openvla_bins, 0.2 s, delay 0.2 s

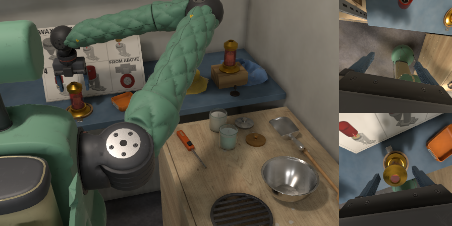R -362 -98 1437, 3 77 64, 100 -5 2, 87. L -660 -104 1130, 4 83 56, 99 -9 6, 110. Base. Camera 829, -4 -82 -56

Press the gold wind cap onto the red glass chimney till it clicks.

127 115 118 128 128 128 203 128 128 128 128 128 128 255 128 128 128
